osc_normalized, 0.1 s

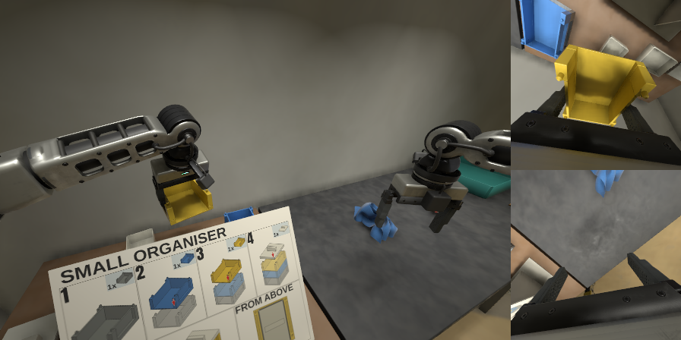R 446 -389 1067, 5 -1 -100, -22 -98 0, 110. L 562 143 1102, 32 20 -93, -52 86 1, 87. Base. Head -5 27. Camera 131 -8 1388, 88 -7 -46, -8 -100 0

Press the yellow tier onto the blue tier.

[0.000, 0.000, 0.000, 0.000, 0.000, 0.000, -1.00, 0.043, -0.029, -0.120, 0.001, -0.009, -0.096, -0.41, 0.000, 0.000, 0.000, 0.000, 0.000]
